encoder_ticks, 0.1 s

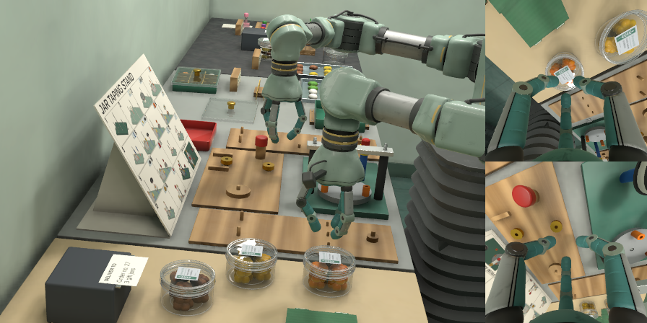R joints 93 32 -85 91 -127 119 71, 537 -164 890, -1 0 -100, -61 79 1, 37, tips 0 -27 147, 23 13 146, -23 13 147. L joints 109 57 -106 105 -114 106 6, 472 330 903, 0 0 -100, 99 -11 0, 28, tips 0 22 147, 19 -11 146, -19 -11 146. Torso joints 256. Base. Camera 651 1430 1462, -2 -93 -38, -100 0 6
3101,2413,1079,3078,599,3397,2855,37,0,-27,147,23,13,146,-23,13,147,3292,2700,846,3242,752,3260,2114,28,0,22,147,19,-11,146,-19,-11,146,256,0,0,2048

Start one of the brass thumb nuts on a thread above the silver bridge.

3054,2419,1063,3040,588,3331,2784,38,0,-27,147,24,13,147,-23,14,147,3292,2700,846,3242,752,3260,2114,28,0,22,147,19,-11,146,-18,-11,146,256,0,0,2048
